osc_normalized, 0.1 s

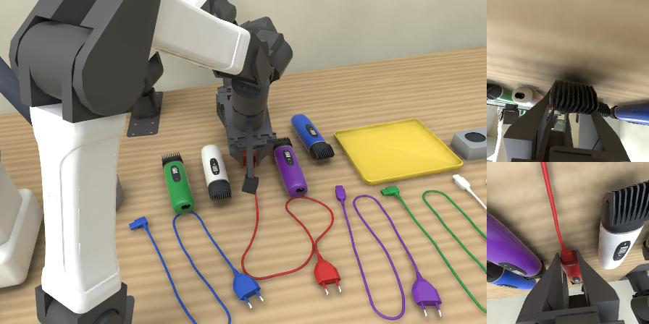R 285 39 807, -3 46 -89, -100 -5 0, 27. L 281 140 793, 3 -71 -71, 100 5 0, 44. Camera 243 -522 1266, 4 77 -63, 99 -9 -5

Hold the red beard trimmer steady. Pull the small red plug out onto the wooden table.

[0.000, 0.000, 0.000, 0.000, 0.000, 0.000, 0.85, 0.000, 0.000, 0.000, 0.000, 0.000, 0.000, 0.23]
